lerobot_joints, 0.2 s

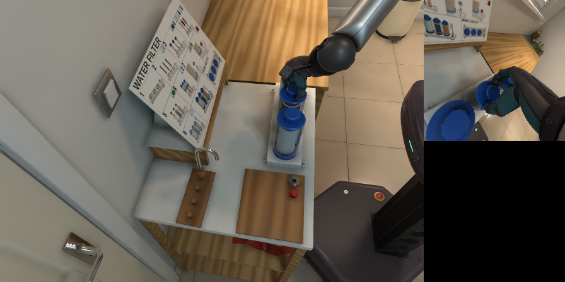R joints 62 48 74 128 84 -74 -53, 432 -98 218, -1 0 -100, 49 -87 -1, 54, tips 15 12 124, 24 81 125, 6 81 125, -10 40 66, -22 39 60. Torso joints 799. Base. Camera 484 547 868, 19 -54 -82, -98 -20 -9
{"j1.pos": 61.8, "j2.pos": 48.5, "j3.pos": 74.1, "j4.pos": 128.3, "j5.pos": 83.6, "j6.pos": -74.3, "j7.pos": -52.6, "grip.pos": 56, "thumb_x.pos": 14.6, "thumb_y.pos": 12.0, "thumb_z.pos": 124.3, "index_x.pos": 24.0, "index_y.pos": 81.2, "index_z.pos": 125.5, "middle_x.pos": 6.2, "middle_y.pos": 81.2, "middle_z.pos": 124.9, "ring_x.pos": -9.5, "ring_y.pos": 40.0, "ring_z.pos": 65.8, "little_x.pos": -21.6, "little_y.pos": 39.3, "little_z.pos": 59.8, "t1.pos": 798.8, "forward.pos": 0.0, "left.pos": 0.0, "turn_left.pos": 0.0}

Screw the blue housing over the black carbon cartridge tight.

{"j1.pos": 77.6, "j2.pos": 48.9, "j3.pos": 78.7, "j4.pos": 134.4, "j5.pos": 70.5, "j6.pos": -53.8, "j7.pos": -79.1, "grip.pos": 56, "thumb_x.pos": 14.7, "thumb_y.pos": 12.1, "thumb_z.pos": 124.3, "index_x.pos": 24.0, "index_y.pos": 81.1, "index_z.pos": 125.5, "middle_x.pos": 6.2, "middle_y.pos": 81.2, "middle_z.pos": 124.9, "ring_x.pos": -9.5, "ring_y.pos": 39.9, "ring_z.pos": 65.8, "little_x.pos": -21.5, "little_y.pos": 39.3, "little_z.pos": 59.9, "t1.pos": 798.3, "forward.pos": 0.0, "left.pos": -0.1, "turn_left.pos": 0.0}
